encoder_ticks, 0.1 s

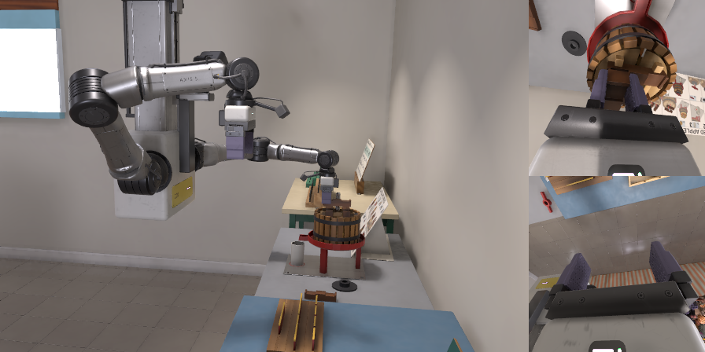R joints -1 126 19 102 129 -97 21, 381 -441 616, 0 0 -100, 0 -100 0, 94. L joints 89 60 -92 84 90 -87 -155, 563 444 309, 0 0 -100, -2 100 0, 29. Torso joints 386. Base. Camera 604 -1496 749, -15 97 -18, 99 16 2
2040,3478,2262,3211,3514,945,2286,94,3059,2734,1004,2999,3072,1055,279,29,386,0,0,2048

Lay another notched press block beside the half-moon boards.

2039,3478,2262,3210,3514,945,2286,94,3061,2723,992,2996,3038,1046,289,20,386,0,0,2048
